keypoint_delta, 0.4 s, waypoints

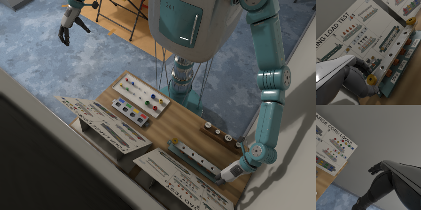R -384 633 699, 0 100 0, -74 0 -68, 96, tips 15 -12 123, 21 106 124, 4 106 125. L 273 886 119, 0 100 1, 81 0 58, 41, tips 16 -18 124, 24 -74 125, 6 -74 125. Base. Camera 974, -1 88 47, 100 1 0

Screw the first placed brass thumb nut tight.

R500500501499500499499500499 L500496500496501498504501503t499499500i500499500m500500500 B500500500
